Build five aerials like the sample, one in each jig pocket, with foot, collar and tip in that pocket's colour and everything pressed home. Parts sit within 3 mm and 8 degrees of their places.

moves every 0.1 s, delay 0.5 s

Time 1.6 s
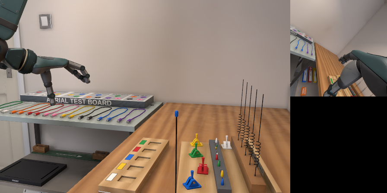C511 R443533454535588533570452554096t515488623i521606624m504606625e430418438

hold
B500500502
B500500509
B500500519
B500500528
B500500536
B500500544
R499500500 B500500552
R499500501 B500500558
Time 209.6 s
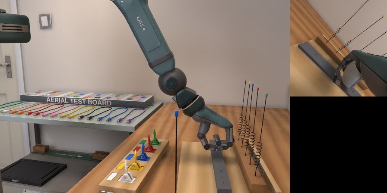C511 R549574435506600496599494489000t518538606i519552607m506544571e469450444

R505470507490489494500i500499500
R507471512485483491500
R508473514482481489500
R508475514480482488500
R507475514480483487500
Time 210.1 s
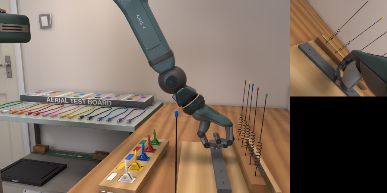C511 R550571435508600494599492491000t518538606i519552607m506544571e469445444

R507475515479484487500
R507476514478485487500
R508476514478486487500
R507476515478487486500
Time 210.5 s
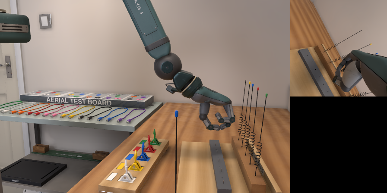C511 R553558439525594475596479519000t518538606i519552608m506544571e469437448

R507476514477488486500
R507477514476489486500
R508477514476491485500
R507477514476492484500
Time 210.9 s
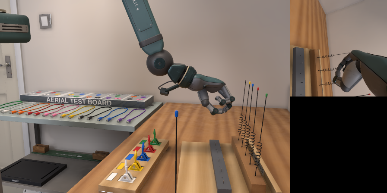C511 R557546444550575457583472549000t518538606i519552608m506544571e468434453

R508477514476494484500
R515480513477496485500
R521486511479497486500
R523495505486499491500
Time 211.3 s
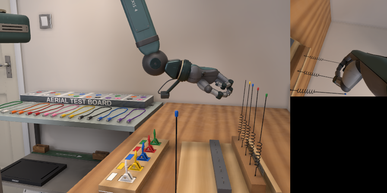C511 R561535450572545446567478571000t518538606i519552608m506544571e468434457

R521502500494500496500
R513503499
hold
R500500501500500500500
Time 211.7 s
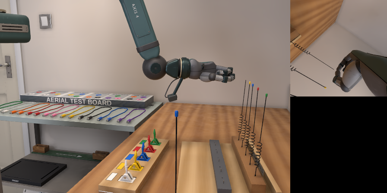C511 R567524456582507443557491582000t518538606i519552608m506544571e470441460

hold
hold
R500501498
R499501497
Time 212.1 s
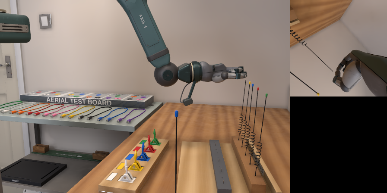C511 R575524456582496443557495582000t518538606i519552608m506544571e470447460

R499502496
R499502496500501500500
R499502497
R500501498
R500501499
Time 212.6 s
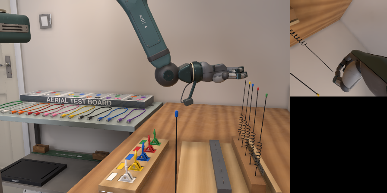C511 R575524456582496443557495582000t518538606i519552608m506544571e470447460

hold
hold
hold
hold
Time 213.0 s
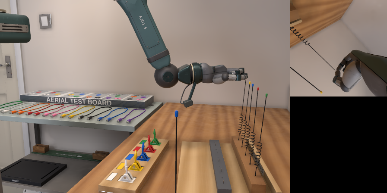C511 R574525454582496442557495582000t518538606i519552608m506544571e470448459

R500501500
R500502500
R500502500
R500502500
R500502500
hold
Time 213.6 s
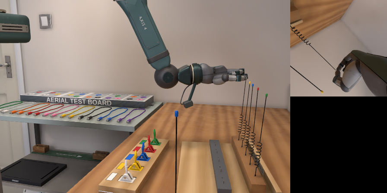C511 R574525454582496442557495582000t518538606i519552608m506544571e470448459

hold
hold
hold
Rt500499500i500501500
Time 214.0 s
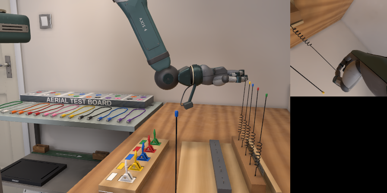C511 R574526454582496442558495582000t518538606i519552608m506544571e470449459

Rt500496500i500503500
Rt500493500i499510500m500500501
Rt500489499i498516500m500500502
Rt499491500
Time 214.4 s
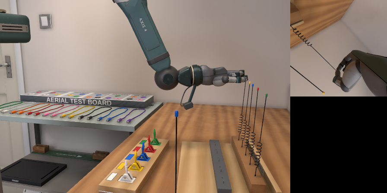C511 R574526454582496442558495582000t518538606i519552608m506544571e470449459

Rm500500502
Rt500497501
hold
hold
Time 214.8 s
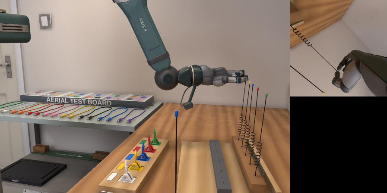C511 R574526454582496442558495582007t518531606i518561608m506544572e470449459

hold
R499499500
R495494500
R490489501
R482493503501499501500
R477504504501499503500
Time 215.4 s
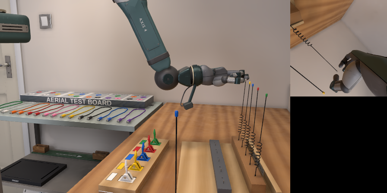C511 R574526454582496442558495582017t517525606i517569608m506544574e470449459

R488523503502499506500
R503540502504500509500
R509548501505500510500
R510549502505500511500
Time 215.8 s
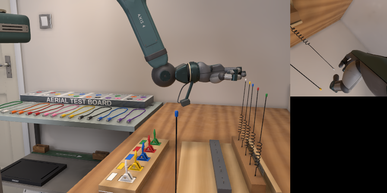C511 R570523455582497443557495582017t517525606i517569608m506544574e470443460

R509547502504500510500
R507544502504500509500
R504536502503500506500
R502525502501500503500
